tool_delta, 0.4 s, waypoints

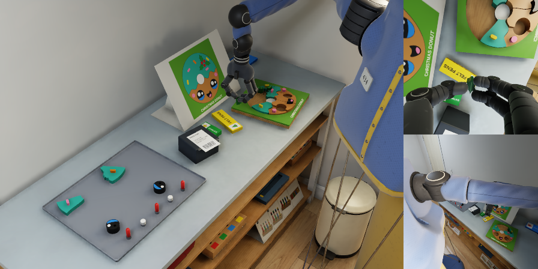R 164 1146 1664, 0 100 1, 90 0 -44, 8, tips 0 -17 159, 15 14 160, -15 12 160. Camera 1276, 1 63 78, 100 -1 0

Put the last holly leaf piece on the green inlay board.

R648528506501500459492t500505497i500496498m500497498
